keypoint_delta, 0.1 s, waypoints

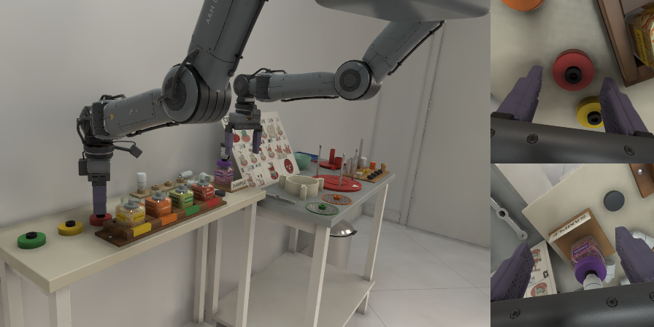R 10 258 1198, 0 100 0, -85 0 -53, 94. L -337 352 883, 0 100 0, 33 0 -94, 66. Base. Camera 1220, 2 24 97, 100 -7 0

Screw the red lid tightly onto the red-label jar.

R500499500 L502526499498501501499500501 B500500499
